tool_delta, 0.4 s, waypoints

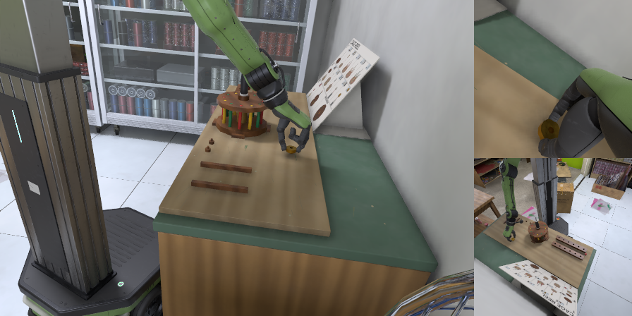R 180 389 801, 0 100 0, 99 0 -16, 14, tips 15 26 124, 16 66 125, 6 44 65, -10 41 57. Base. Camera 1169, 3 48 88, 100 -7 0

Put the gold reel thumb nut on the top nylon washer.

R530483430497500482486t501512497i502489497m500501498r500501499 B500500500
